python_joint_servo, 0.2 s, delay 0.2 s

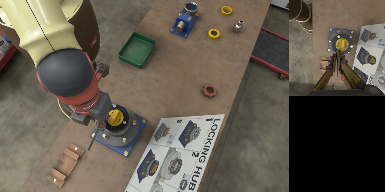R joints 41 14 31 89 0 46 47, 461 -381 183, 0 -1 -100, 100 2 0, 4. Torso joints 259. Camera 629 -487 726, -13 38 -91, 94 35 1
arm.servo_j([0.724, 0.241, 0.540, 1.547, -0.006, 0.804, 0.828])
arm.gripper.move(0.004)
torso.move(0.259)

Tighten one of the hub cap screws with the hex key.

arm.servo_j([0.727, 0.228, 0.548, 1.560, -0.004, 0.795, 1.789])
arm.gripper.move(0.000)
